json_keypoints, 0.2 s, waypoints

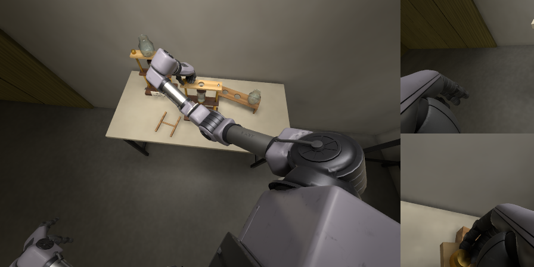R 590 -447 340, -1 0 -100, -7 -100 0, 19, tips 11 29 123, 22 68 125, 5 60 124, -12 58 122, -31 60 109. L 591 425 194, 0 0 -100, -100 0 0, 96, tips 15 12 123, 26 -105 124, 5 -106 125, -16 -106 122, -40 -102 103. Base. Camera 194 -47 931, 23 -32 -92, -81 -59 0
{"right": {"points": [590.8, -446.7, 459.5, 591.5, -427.6, 339.5, 588.7, -466.7, 339.6], "thumb": [11.3, 29.4, 123.2], "index": [22.3, 67.6, 125.5], "middle": [5.0, 59.5, 124.2], "ring": [-11.8, 58.2, 121.8], "little": [-30.7, 59.8, 108.9]}, "left": {"points": [590.9, 424.9, 314.0, 532.7, 424.9, 194.1, 648.7, 424.9, 193.9], "thumb": [15.0, 12.0, 123.1], "index": [25.9, -105.4, 124.4], "middle": [5.0, -106.2, 125.3], "ring": [-16.1, -106.3, 121.7], "little": [-39.7, -102.0, 103.2]}, "base": [0.0, 0.0, 0.000]}

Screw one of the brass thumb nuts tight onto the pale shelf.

{"right": {"points": [588.3, -445.4, 480.3, 589.8, -416.5, 360.4, 587.1, -474.1, 360.3], "thumb": [14.3, 19.7, 124.2], "index": [23.3, 77.8, 125.5], "middle": [5.0, 73.5, 124.8], "ring": [-12.8, 69.9, 121.8], "little": [-32.8, 69.1, 109.4]}, "left": {"points": [592.5, 424.7, 314.7, 534.5, 424.7, 194.7, 650.5, 424.7, 194.7]}, "base": [-0.1, 0.0, 0.000]}
